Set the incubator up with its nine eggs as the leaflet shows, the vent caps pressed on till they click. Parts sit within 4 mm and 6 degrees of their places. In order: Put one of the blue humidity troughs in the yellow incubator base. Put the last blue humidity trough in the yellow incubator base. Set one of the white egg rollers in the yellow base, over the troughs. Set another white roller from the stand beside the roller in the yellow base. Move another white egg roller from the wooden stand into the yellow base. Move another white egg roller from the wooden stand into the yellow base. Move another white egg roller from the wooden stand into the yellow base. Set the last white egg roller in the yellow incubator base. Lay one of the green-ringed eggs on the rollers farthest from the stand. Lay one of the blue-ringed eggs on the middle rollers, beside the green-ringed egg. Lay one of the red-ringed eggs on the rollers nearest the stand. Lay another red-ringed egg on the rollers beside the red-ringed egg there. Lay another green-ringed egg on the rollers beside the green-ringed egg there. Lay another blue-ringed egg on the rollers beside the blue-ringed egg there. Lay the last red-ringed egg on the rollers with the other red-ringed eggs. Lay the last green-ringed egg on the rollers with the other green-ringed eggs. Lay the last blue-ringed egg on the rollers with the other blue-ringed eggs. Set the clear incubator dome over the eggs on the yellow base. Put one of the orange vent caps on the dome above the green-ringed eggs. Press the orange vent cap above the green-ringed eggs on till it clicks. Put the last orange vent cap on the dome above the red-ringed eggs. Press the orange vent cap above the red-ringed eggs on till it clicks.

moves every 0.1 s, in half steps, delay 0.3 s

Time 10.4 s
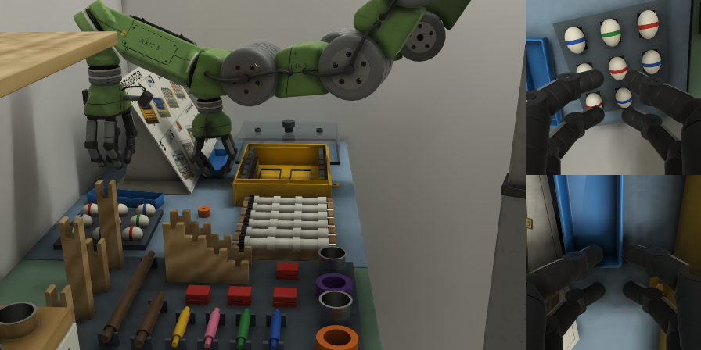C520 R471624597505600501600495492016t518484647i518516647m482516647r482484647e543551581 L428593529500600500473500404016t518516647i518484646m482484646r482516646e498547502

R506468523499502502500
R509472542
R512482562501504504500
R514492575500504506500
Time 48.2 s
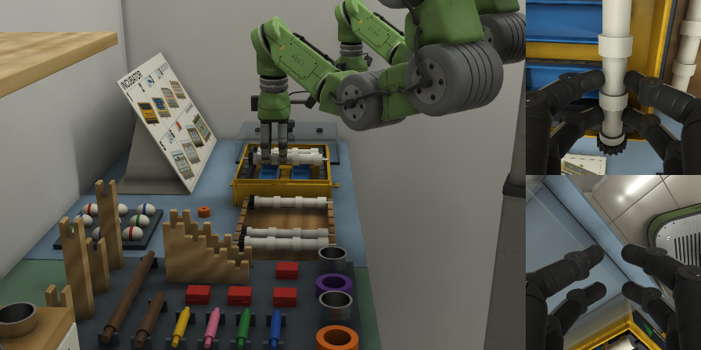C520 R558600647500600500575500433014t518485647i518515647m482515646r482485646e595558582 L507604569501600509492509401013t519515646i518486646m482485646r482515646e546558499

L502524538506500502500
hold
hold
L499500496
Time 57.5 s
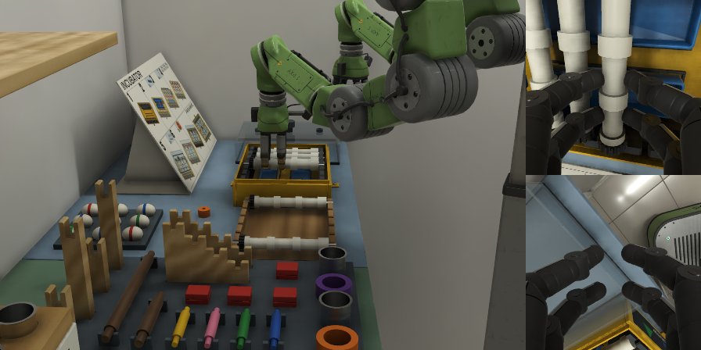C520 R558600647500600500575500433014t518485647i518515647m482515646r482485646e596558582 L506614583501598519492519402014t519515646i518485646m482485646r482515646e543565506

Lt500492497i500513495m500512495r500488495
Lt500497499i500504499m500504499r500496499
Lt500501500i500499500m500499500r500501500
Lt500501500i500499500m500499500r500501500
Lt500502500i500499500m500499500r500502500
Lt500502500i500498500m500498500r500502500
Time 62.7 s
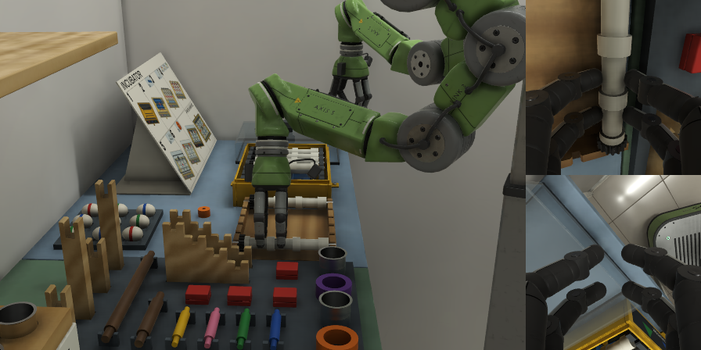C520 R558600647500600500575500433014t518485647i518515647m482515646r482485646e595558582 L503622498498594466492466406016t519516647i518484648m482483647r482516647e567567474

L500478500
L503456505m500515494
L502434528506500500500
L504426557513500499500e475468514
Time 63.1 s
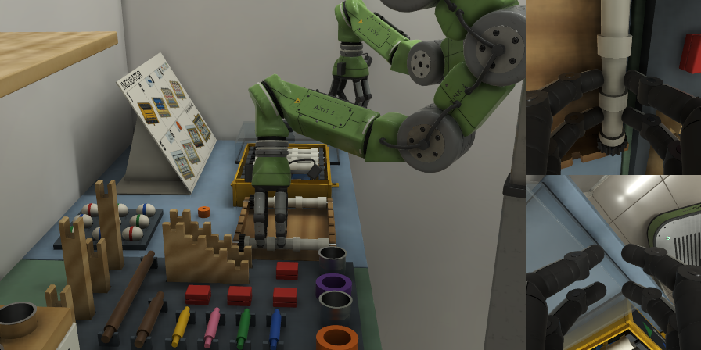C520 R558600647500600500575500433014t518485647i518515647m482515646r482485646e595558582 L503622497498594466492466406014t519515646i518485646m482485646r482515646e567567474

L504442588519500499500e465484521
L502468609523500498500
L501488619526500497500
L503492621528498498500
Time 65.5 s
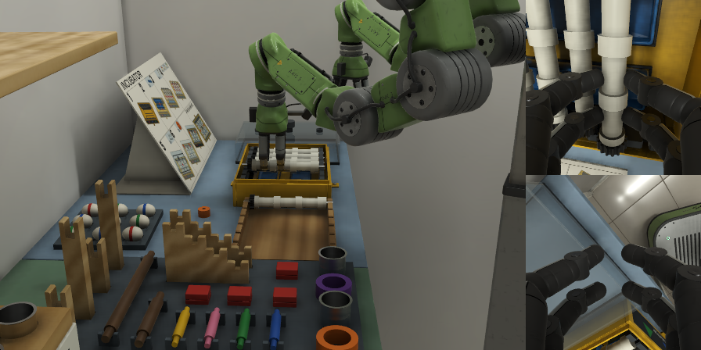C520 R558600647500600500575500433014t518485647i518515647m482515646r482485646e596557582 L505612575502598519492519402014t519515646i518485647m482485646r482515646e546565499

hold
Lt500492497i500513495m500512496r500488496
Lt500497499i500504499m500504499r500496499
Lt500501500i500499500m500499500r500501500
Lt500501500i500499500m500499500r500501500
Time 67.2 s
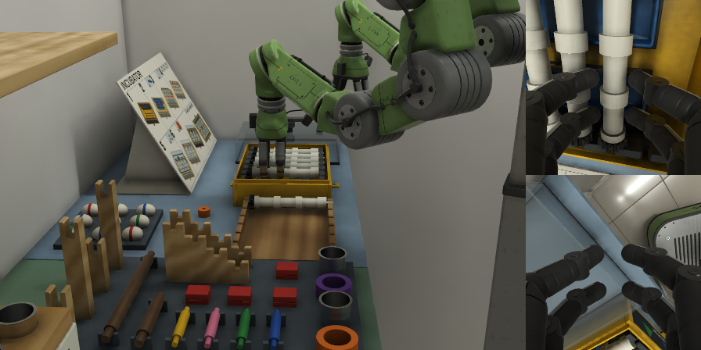C520 R558600647500600500575500433014t518485647i518515647m482515646r482485646e596557582 L505614575502598519492519402024t519520646i518480647m482480647r482519647e546566499

L507494396515500498500e550520419
L509520390516500496500r500501500
L508532398515500498500
L506542429511500499500
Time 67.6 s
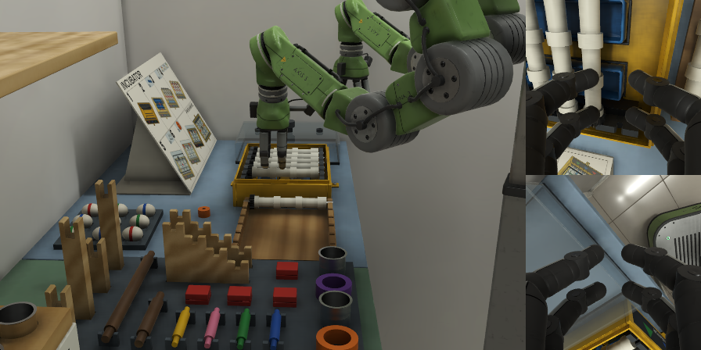C520 R558600647500600500575500433014t518485647i518515647m482515646r482485646e596558582 L506606563502597525492525403024t519520646i518480647m482480647r482519647e550565491

L503540461
L502526486
hold
hold
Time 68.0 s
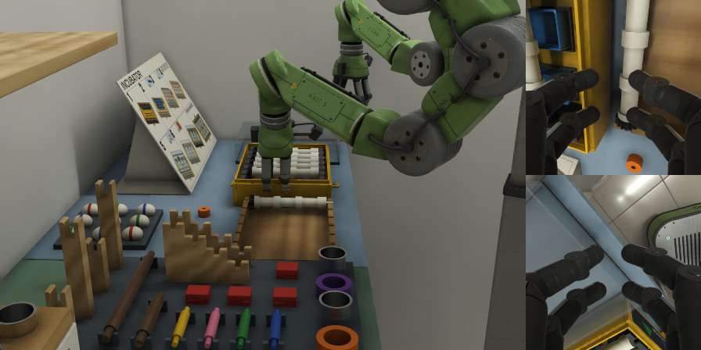C520 R558600646500600500575500433014t518485647i518515647m482515646r482485646e595558583 L507613545503594535493535406024t519520646i518480647m482480647r482520647e563570476

hold
L501514496
L499530496500502500500
L499534498
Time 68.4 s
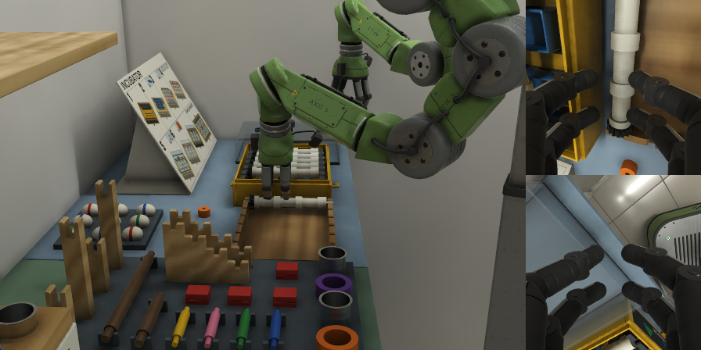C520 R558600647500600500575500433014t518485647i518515647m482515646r482485646e595558583 L507615545503594534493534406024t519520646i518480647m482480647r482520647e564571475

L501526498
L502514499502500501500
hold
hold
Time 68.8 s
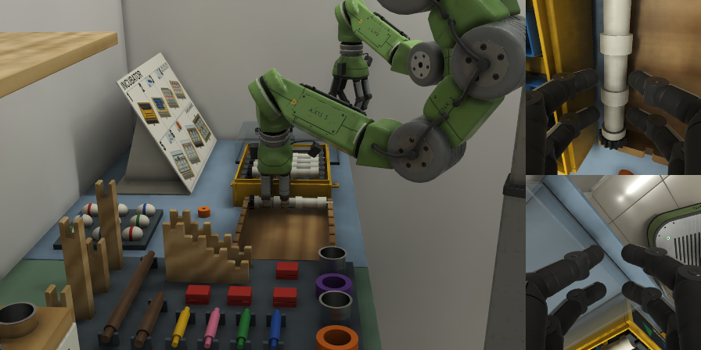C520 R558600647500600500575500433014t518485647i518515647m482515646r482485646e595558583 L507621544503594534492534406024t519520646i518480647m482480647r482520647e564572475

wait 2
Lt500498500i500504500m500503500r500497500
Lt500495500i500506500m500505500r500495500
Lm500505500r500495500
Lt500495500i500506500m500505500r500495500
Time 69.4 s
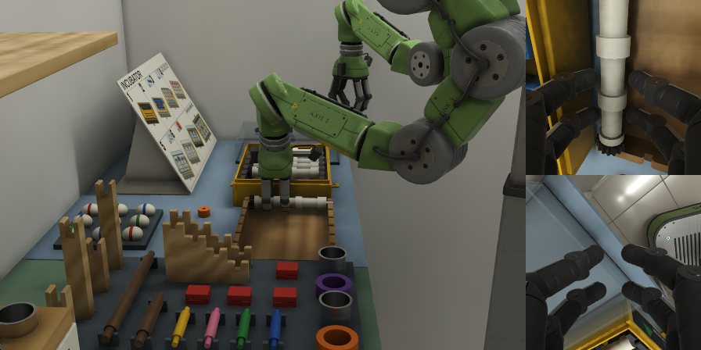C520 R558600647500600500575500433014t518485647i518515647m482515646r482485646e595558583 L507622544503594535492535407024t519520646i518480647m482480647r482520647e565573475

Lt500498499i500505498m500504499r500497499
Lt500494497i500511495m500510496r500491496
Lt500490495i500517492m500516493r500485493
Lt500488496i500517493m500516493r500483493
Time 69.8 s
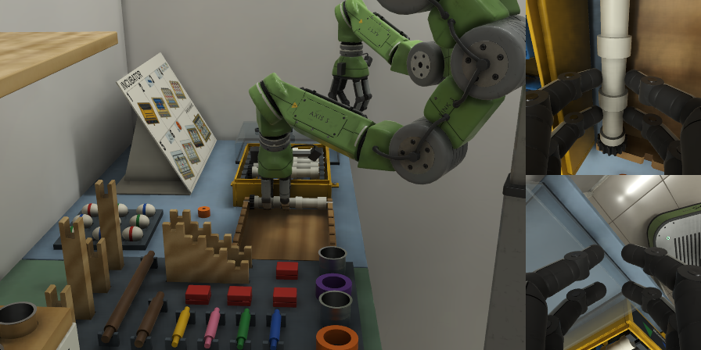C520 R558600647500600500575500433014t518485647i518515647m482515646r482485646e595558583 L507622544503594535492535407016t519516647i518484648m482484647r482517647e565573475

L501496498
L501480498t500489496
L501458502498500499500
L498434522487500501500t500489495
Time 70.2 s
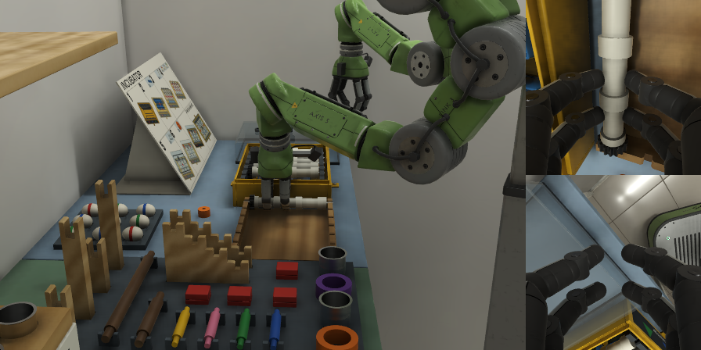C520 R558600647500600500575500433014t518485647i518515647m482515646r482485646e595558583 L507622544503594534492535407014t519515646i518485646m482486646r482516646e565573475

L498424545472500502500
L493442577462500504500
L491470597460498503500
L494492586470498502500
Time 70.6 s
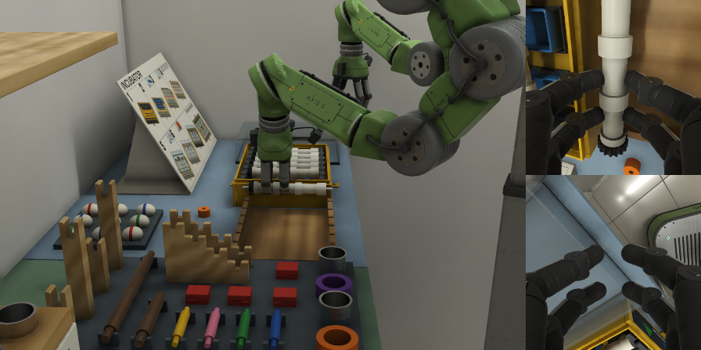C520 R558600647500600500575500433014t518485647i518515647m482515646r482485646e595558583 L507612547503596529492529405014t519515646i518485646m482486646r482516646e562570477

L499504556485500502500
L500508523496500501500
hold
hold
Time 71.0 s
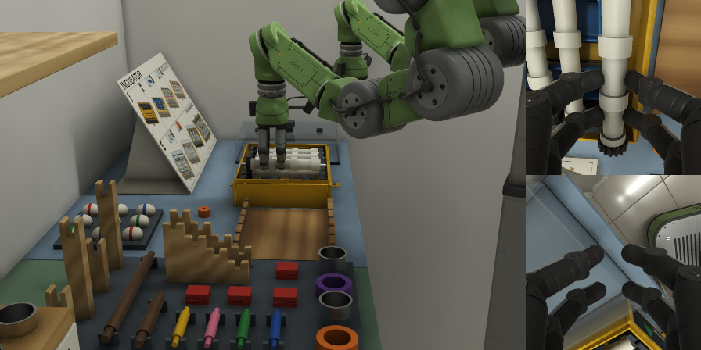C520 R558601647500600500575500433014t518485647i518515647m482515646r482485646e595558582 L505607564501600504492504400014t519515646i518485646m482486646r482516646e547561497

hold
L500506500
L499514502500502500500
L500520500
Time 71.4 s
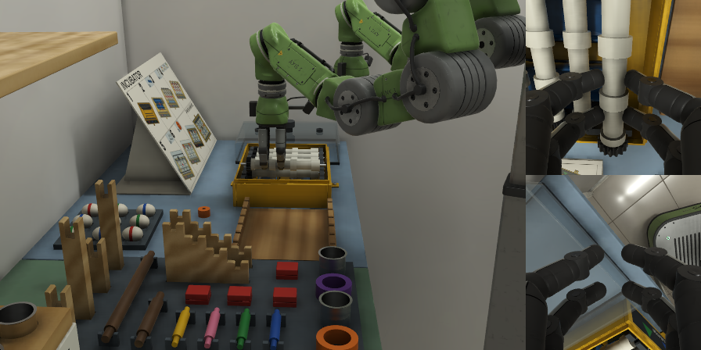C520 R558600647500600500575500433014t518485647i518515647m482515646r482485646e596558582 L505608566500600503492503400014t519515646i518485646m482486646r482516646e546561500

L501524498
L501526496
L503526497
L503516497
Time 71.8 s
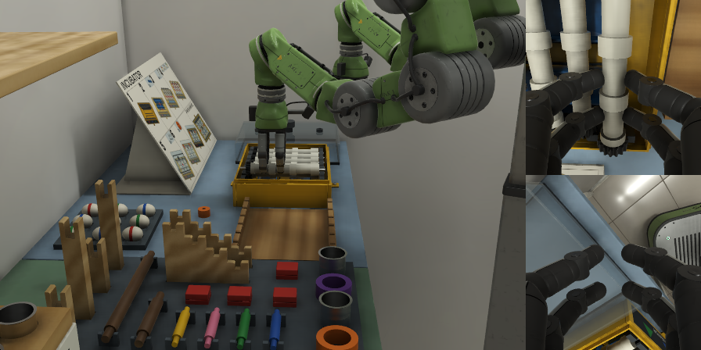C520 R558600647500600500575500433014t518485647i518515647m482515646r482485646e595558582 L505611566500600503491503400014t519515646i518485646m482486646r482516646e545562500

L501506498
L501500498
hold
Rt500498500i500502500m500502500r500497500 Lt500492497i500512496m500511496r500488496
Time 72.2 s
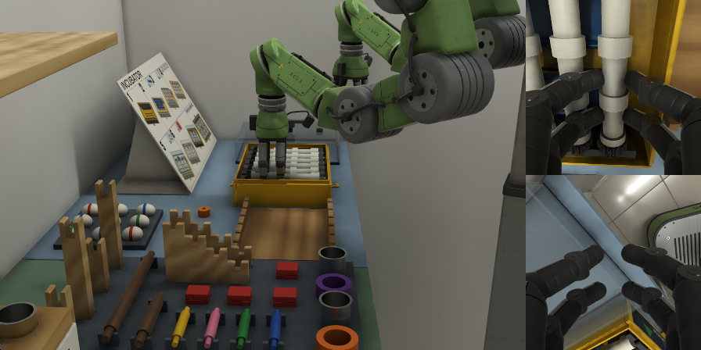C520 R558600647500600500575500433014t518485647i518515647m482515646r482485646e596558582 L505616566500600503491503400014t519515646i518485646m482486646r482516646e546564499

Rt500492500i500508500m500508500r500492500 Lt500497499i500504499m500504499r500496499
Rt500490500i500510500m500510500r500490500 Lt500501500i500499500m500499500r500501500
Lt500501500i500499500m500499500r500501500
Rm500504500 Lt500502500i500498500m500498500r500502500
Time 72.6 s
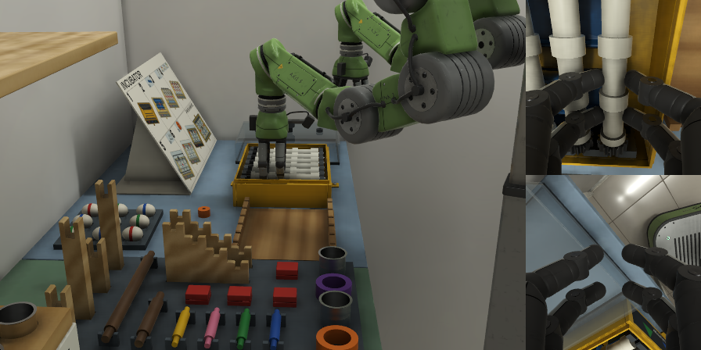C520 R558600647500600500575500433016t518484647i518516647m482516646r482484646e596558582 L505616566500600503491503400014t519515646i518485647m482485646r482516646e546564499

Lt500502500i500498500m500498500r500502500
hold
Li500498500m500498500r500503500
R497498497 L501498498
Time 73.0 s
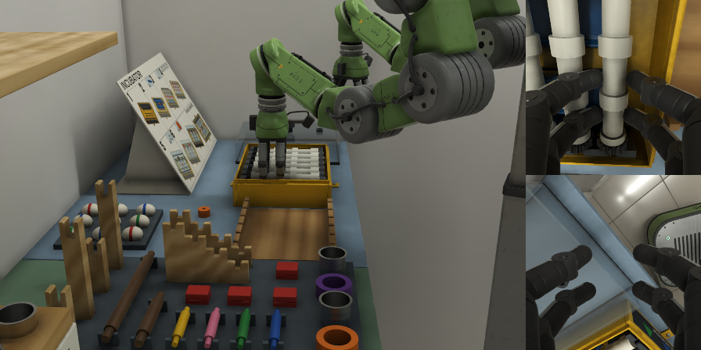C520 R558600647500600500575500433034t518475647i518525647m482525647r482475646e596558582 L505615566500600503491503400018t519518647i518484647m482484646r482517647e546564499

R482494491 L501484498i500497500m500497500r500504500
R461490485 L497468495
R434486477 L476456476499498502500r500501500
R421484471 L453458453499494504500
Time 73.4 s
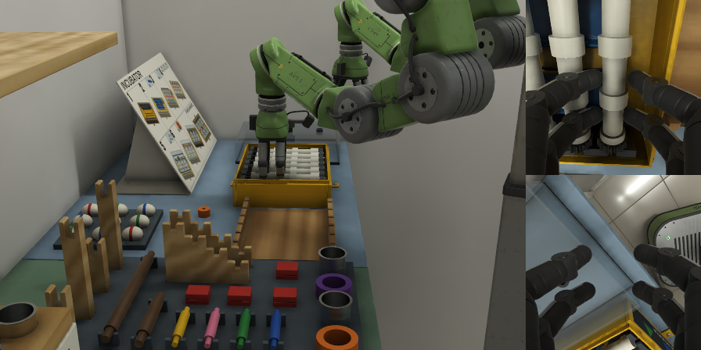C520 R557600647500600500575500433034t518475647i518525647m482525647r482475646e595558583 L505615566500600503491503400020t519519647i518483646m482483646r482518646e546564499

R429486473 L435470436498490506500r500499500
R448488479 L425488427496488507500
R474492488 L421496426495486509500
R493496496 L421500426495484509500
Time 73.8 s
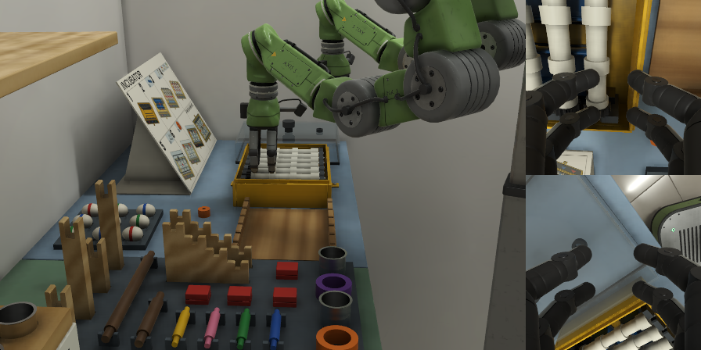C520 R543598642501600500575500433034t518475647i518525647m482525647r482475646e591557585 L498607560498600503494503400022t519519647i518480647m482481646r482520646e545561498

L423500426497484512500
L421500426497484512500
L421500426497486512500
L421500426497486512500
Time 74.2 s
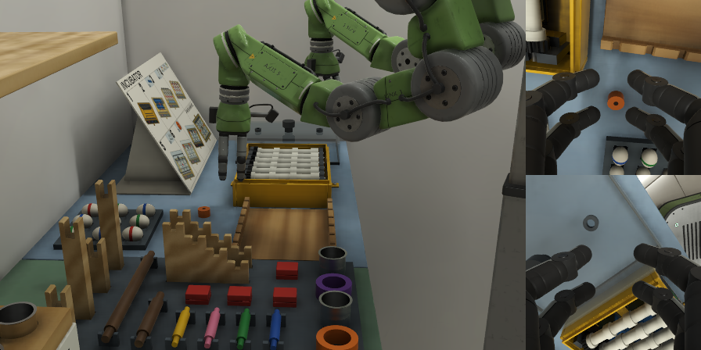C520 R538597641501600500575500433034t518475647i518525647m482525647r482475646e588556586 L481607545493600500504500400023t519519647i518480647m482481646r482520646e542561495

L421500426497484512500
L421500426499484512500
L421504426499486512500
L426510431497488512500
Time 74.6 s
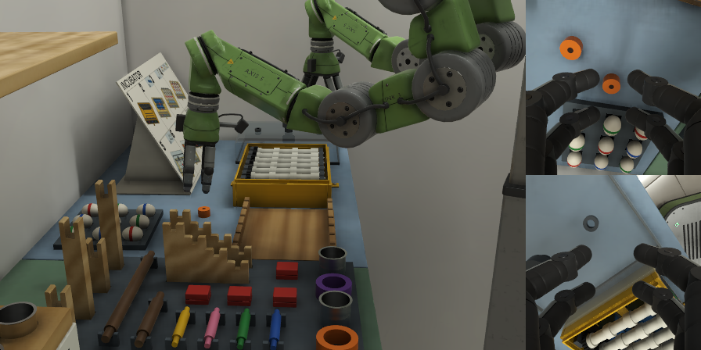C520 R538597641500600500575500433034t518475647i518525647m482525647r482475646e588556586 L464607530486599497515499401023t519519647i518480647m482481646r482519646e538563493

L443522446498492508500
L464528465499496504500
L484520485
L495506496
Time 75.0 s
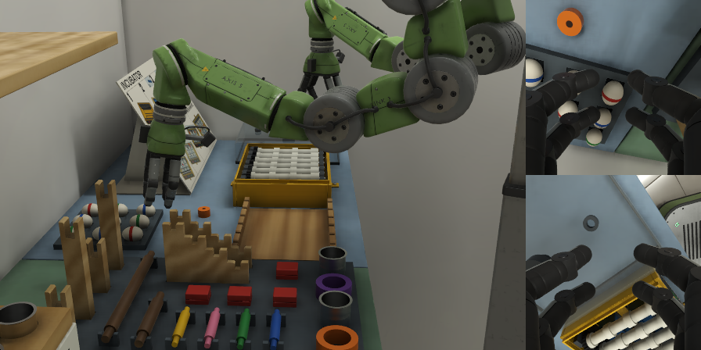C520 R538597641500600500575500433034t518475647i518525647m482525647r482475646e588556586 L448608515480598494525500403023t519519647i518480647m482481646r482519646e531564491

hold
hold
hold
hold
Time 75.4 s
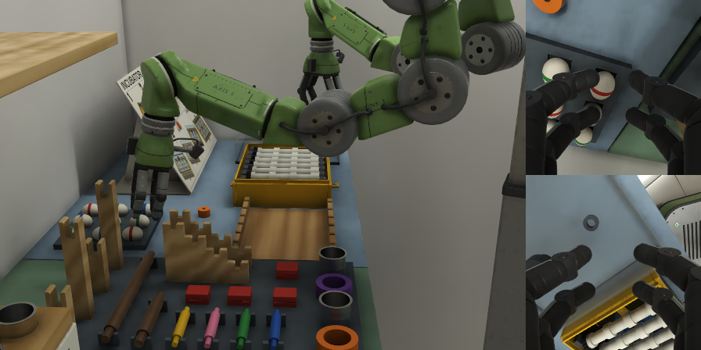C520 R538597641500600500575500433034t518475647i518525647m482525647r482475646e588556586 L444612512479598494526500403023t519519647i518480647m482481646r482519646e529566490

L502500501
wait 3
R502494499 L502494499
R501486498 L502484499
R501478498 L502478499
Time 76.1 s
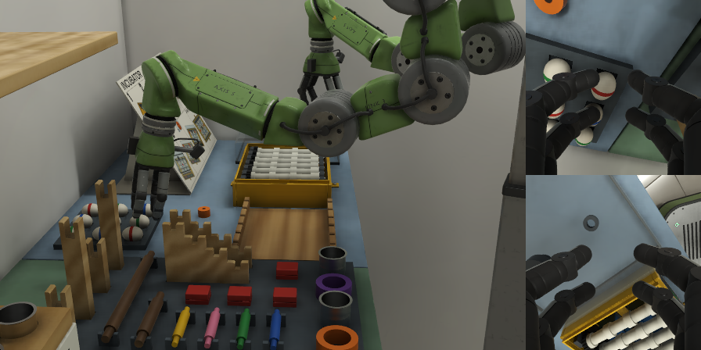C520 R538597641500600500575500433034t518475647i518525647m482525647r482475646e588556586 L444612512479598494526500403023t519519647i518480647m482481646r482519646e529566491

hold
hold
R502500499
hold
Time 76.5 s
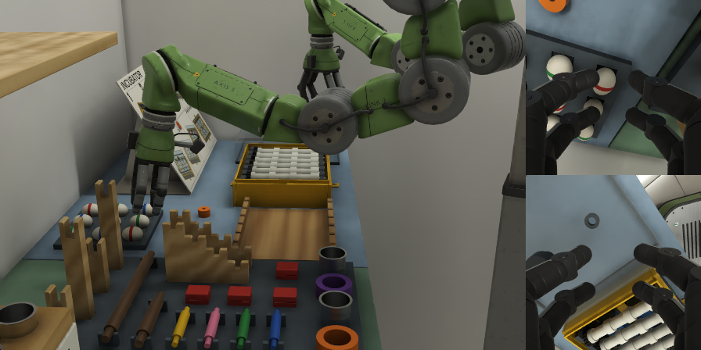C520 R538594641500600500575500433034t518475647i518525647m482525647r482475646e588555586 L445609512479598494525500403023t519519647i518480647m482481646r482519646e529565491

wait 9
B500500498
B499501489
B497504472
B494506455
B493508442
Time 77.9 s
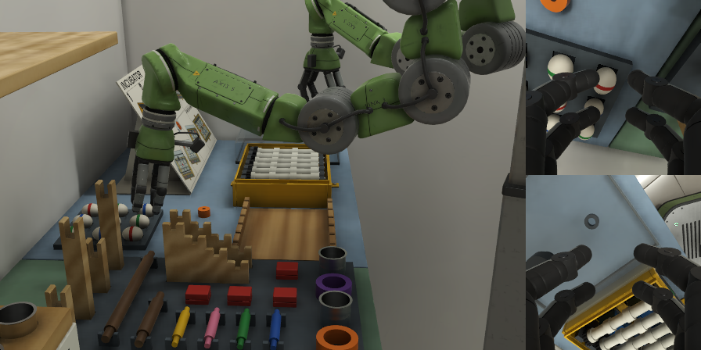C520 R539594641500600500574500433034t518475647i518525647m482525647r482475646e588554586 L445609513479598494525500403023t519519647i518480647m482481646r482519646e529565491

B493508435
B493508435
B493507441
B494506454
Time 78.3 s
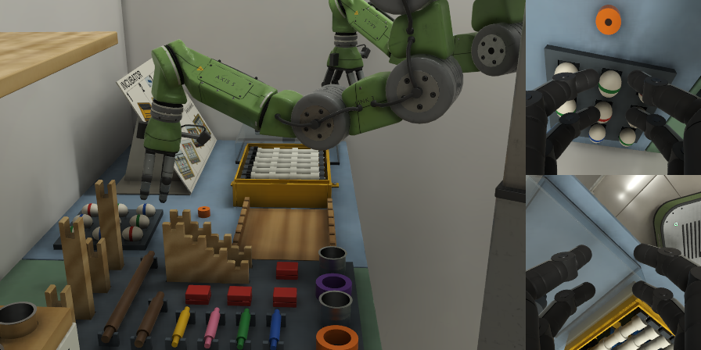C520 R557594644500600500564500424034t518475647i518525647m482525647r482475646e597554584 L447609530478598497512500401023t519519647i518480647m482481646r482519646e527565496

B497504471
B499502488
hold
hold
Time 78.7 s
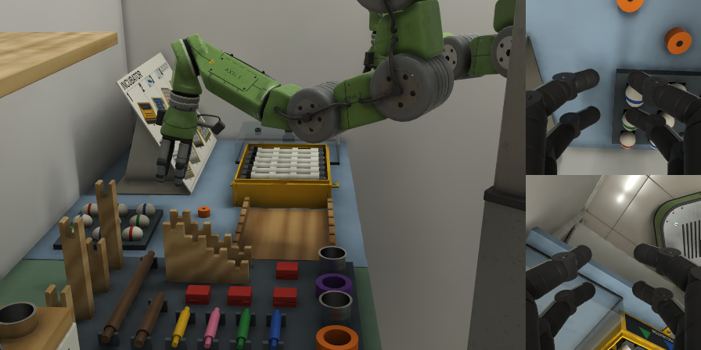C520 R579594646500600500552500414034t518475647i518525647m482525647r482475646e609554579 L452609550478598500496499400023t519519647i518480647m482481646r482519646e526565505

hold
hold
L490502483t500502500i500499500m500499500r500501500
L477508464t500507500i500494500m500494500r500506500
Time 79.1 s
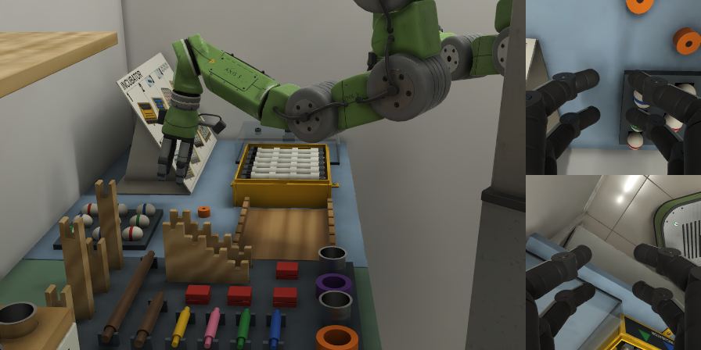C520 R580594646500600500551500414034t518475647i518525647m482525647r482475646e611554579 L452609552478598501495500400023t519519647i518480647m482481646r482519646e526565506

L458516442t500506500
L446520426
L440522418
L443520421
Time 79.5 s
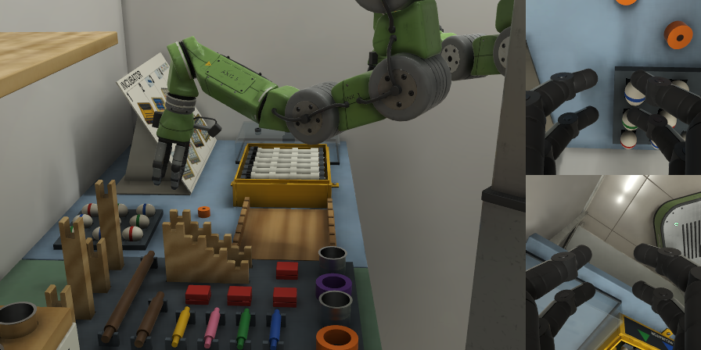C520 R581594646500600500551500414034t518475647i518525647m482525647r482475646e611554578 L449610547478598501495500400030t519523647i518478647m482478646r482522646e525565505

L456516435
L471510456
L488504478
hold
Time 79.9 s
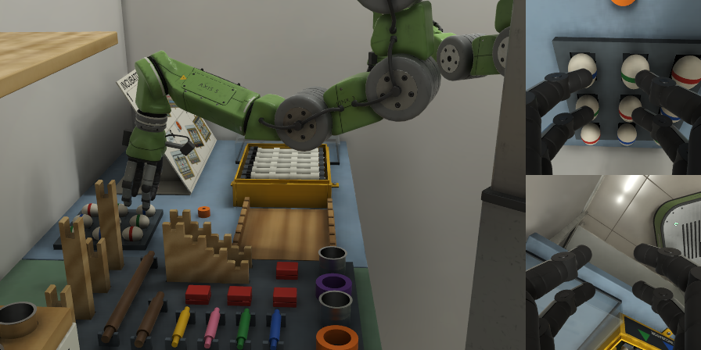C520 R580594645500600500551500414034t518475647i518525647m482525647r482475646e611554578 L436615531479598501495500400035t519525647i518475647m482475646r482525646e520566501

L502498499
hold
L500500500
L500514500502498501500
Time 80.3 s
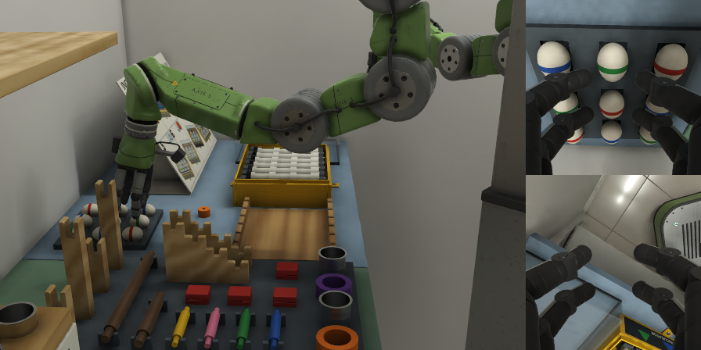C520 R580594645500600500551500414034t518475647i518525647m482525647r482475646e611554578 L434616527478598501495500400035t519525647i518475647m482475646r482525646e518567499

L500526500
L500530500
L502524501
L502512499
L502504499
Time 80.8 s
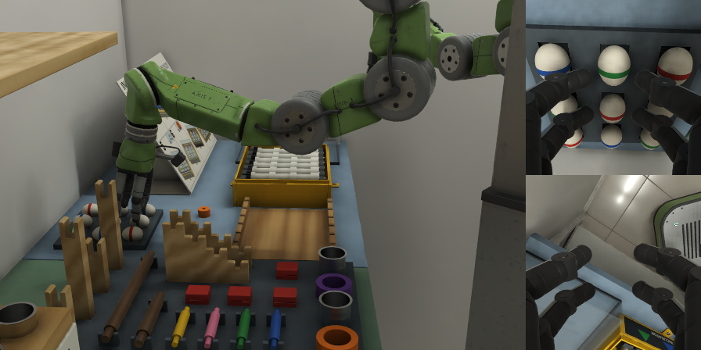C520 R580594645500600500551500414034t518475647i518525647m482525647r482475646e611554578 L433619527478598501496500400035t519525647i518475647m482475646r482525646e519568499

hold
hold
Lt500497500i500503500m500502500r500498500
Lt500495500i500505500m500504500r500495500
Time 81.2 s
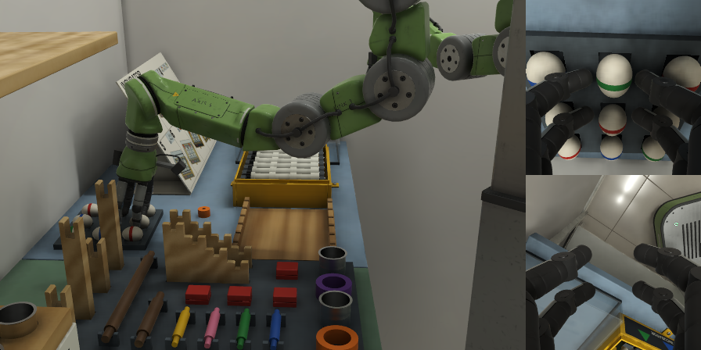C520 R580594645500600500551500414034t518475647i518525647m482525647r482475646e611554578 L433623528478598501496500400035t519525647i518475647m482475646r482525646e519569499

Lt500495500m500504500
Lt500496500i500505500m500504500r500495500
Lt500499500i500502500m500501500r500499500
Lt500495498i500507497m500505498r500495498
Lt500492497i500512496m500510497r500490497
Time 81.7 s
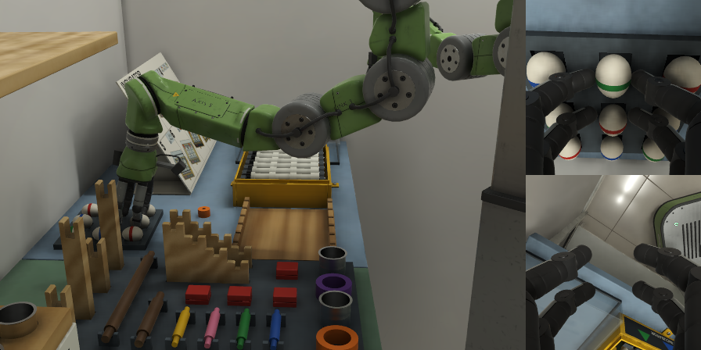C520 R580594645500600500551500414034t518475647i518525647m482525647r482475646e611554578 L433623528478598501496500400028t519521647i518478647m482478646r482521646e519569499

Lt500490496i500514495m500511496r500489496
L502494499i500514495m500509497r500491497
L502474499t500490497i500515496
L507452504m500502500
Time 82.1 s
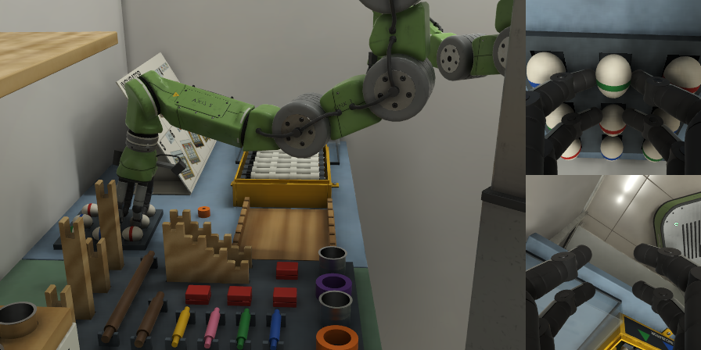C520 R580594645500600500551500414034t518475647i518525647m482525647r482475646e611554578 L433623528478598501496500400025t519520646i518479646m482485644r482514644e519569499

L527432522
L550426543i500514495r500500501
L573442565500502500500t500492497i500512496m500498501r500502501
L588470577t500493498i500510497m500496502r500504502
